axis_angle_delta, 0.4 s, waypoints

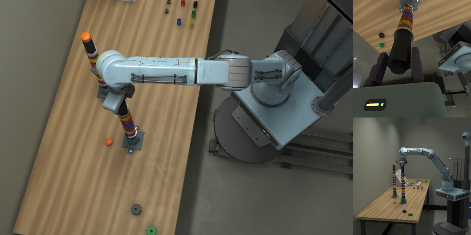R 611 -199 1123, 1 0 -100, -86 -51 -1, 47. Base. Camera 760 268 2211, -21 -27 -94, -80 60 1

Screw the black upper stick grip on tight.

position: 1.4 -1.0 0.0; rotation: 0.00 -0.01 1.00 49.1
base: 0.0 0.0 0.0
